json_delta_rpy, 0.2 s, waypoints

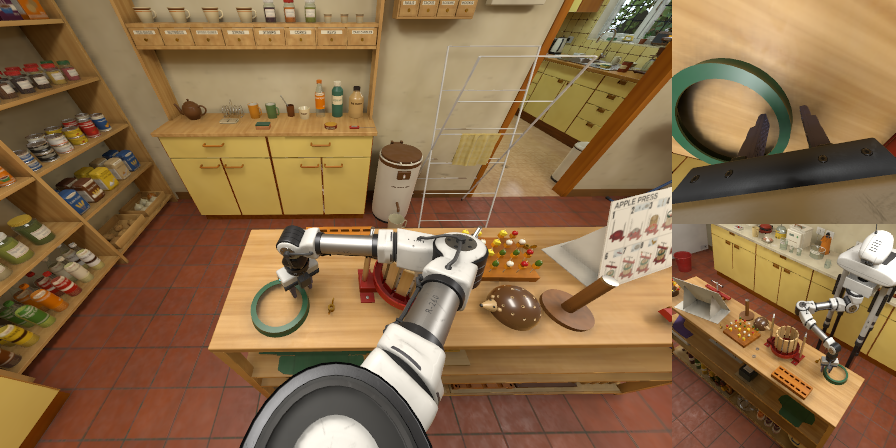R 618 108 29, 0 0 -100, 58 -81 -1, 44. Base. Head 0 44. Camera 252 0 669, 72 0 -69, 0 -100 0

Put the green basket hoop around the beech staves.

{"arm": {"position": {"x": -0.1, "y": 0.0, "z": 0.3}, "rotation": {"roll": -0.1, "pitch": -0.1, "yaw": -0.1}, "grip": 0.02}, "base": {"forward": 0.0, "left": 0.2, "turn_left": 0.0}}
